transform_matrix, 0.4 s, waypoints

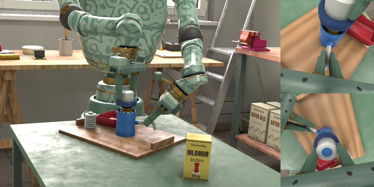R 566 26 145, 0 0 -100, 62 -79 0, 46. L 577 100 61, -10 -64 -76, -99 17 -1, 10. Base. Camera 1987 -14 466, -97 6 -22, 5 100 6
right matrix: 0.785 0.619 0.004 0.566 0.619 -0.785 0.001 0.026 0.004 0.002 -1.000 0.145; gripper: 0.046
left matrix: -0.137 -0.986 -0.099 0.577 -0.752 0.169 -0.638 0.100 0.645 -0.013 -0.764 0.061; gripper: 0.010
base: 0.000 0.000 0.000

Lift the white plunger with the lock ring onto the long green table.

right matrix: 0.785 0.619 0.001 0.566 0.619 -0.785 0.001 0.026 0.001 0.000 -1.000 0.163; gripper: 0.038
left matrix: -0.137 -0.985 -0.101 0.577 -0.756 0.170 -0.632 0.100 0.640 -0.010 -0.768 0.060; gripper: 0.000
